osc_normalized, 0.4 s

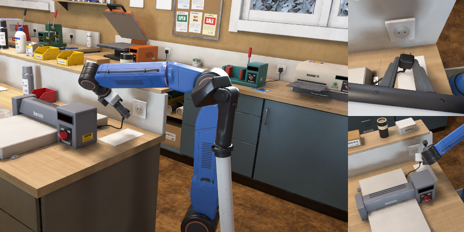R 738 -102 103, -3 -70 -71, -97 20 -16, 35. Camera -280 1011 585, 53 -79 -30, -82 -57 7

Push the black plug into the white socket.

[0.046, -0.264, -0.009, -0.227, 0.221, 0.231, 0.99]
